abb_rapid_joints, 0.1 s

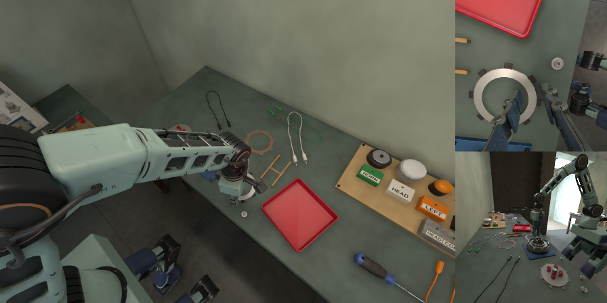R joints 15 27 7 110 -5 43 61, 478 -74 26, -1 0 -100, -91 -41 1, 34. Torso joints 301. Base. Camera 316 -253 689, 35 41 -84, 66 -75 -9
MoveAbsJ [15.2,27.3,7.2,110.3,-5.0,43.2,60.9], vmax, fine, tool0;
g_MoveTo 34.0;
Set_torso [300.8];
Set_base [0.0,0.0,0.0];

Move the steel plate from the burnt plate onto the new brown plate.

MoveAbsJ [15.1,27.8,7.1,110.5,-5.0,42.4,60.9], vmax, fine, tool0;
